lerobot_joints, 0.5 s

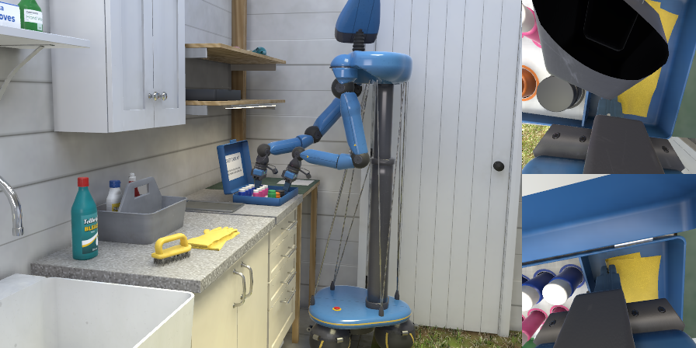R joints -44 40 43 -8 -76 49, 530 177 27, 18 -2 -98, -6 -100 0, 3. L joints -6 -21 120 -1 -79 3, 373 187 27, 33 -2 -94, -6 -100 0, 2. Torso joints 785. Base. Camera -272 3079 538, 26 -96 -14, -97 -26 1
{"right_j1.pos": -44.0, "right_j2.pos": 39.7, "right_j3.pos": 43.1, "right_j4.pos": -8.0, "right_j5.pos": -76.1, "right_j6.pos": 48.9, "right_grip.pos": 3, "left_j1.pos": -6.3, "left_j2.pos": -21.4, "left_j3.pos": 119.8, "left_j4.pos": -0.9, "left_j5.pos": -79.2, "left_j6.pos": 2.9, "left_grip.pos": 2, "t1.pos": 785.2, "forward.pos": 0.0, "left.pos": 0.0, "turn_left.pos": 0.0}

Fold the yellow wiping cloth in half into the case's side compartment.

{"right_j1.pos": -44.2, "right_j2.pos": 38.2, "right_j3.pos": 52.4, "right_j4.pos": -7.5, "right_j5.pos": -83.1, "right_j6.pos": 47.6, "right_grip.pos": 6, "left_j1.pos": -4.9, "left_j2.pos": -20.6, "left_j3.pos": 125.8, "left_j4.pos": -0.3, "left_j5.pos": -86.5, "left_j6.pos": 1.4, "left_grip.pos": 0, "t1.pos": 785.2, "forward.pos": 0.0, "left.pos": -0.1, "turn_left.pos": 0.0}
